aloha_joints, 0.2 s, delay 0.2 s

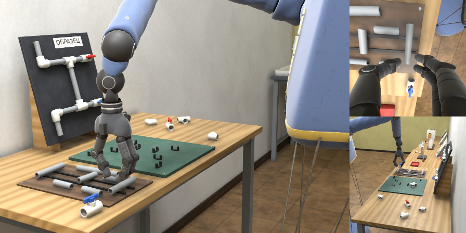R joints 111 -8 -124 99 -51 15 30, 640 221 67, 0 -1 -100, -97 25 0, 31, tips 0 -28 177, 15 26 178, -15 26 178. Torso joints 758. Base. Camera 130 1412 514, 26 -94 -22, -96 -26 -1
[1.933, -0.133, -2.166, 1.722, -0.896, 0.261, 0.520, 0.20, 0.000, -0.028, 0.177, 0.015, 0.026, 0.178, -0.015, 0.026, 0.178, 0.758, 0.000, 0.000, 0.000]

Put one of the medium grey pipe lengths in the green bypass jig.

[1.897, -0.143, -2.183, 1.707, -0.889, 0.232, 0.514, 0.20, 0.000, -0.028, 0.177, 0.015, 0.026, 0.178, -0.015, 0.026, 0.178, 0.758, 0.000, 0.000, 0.000]
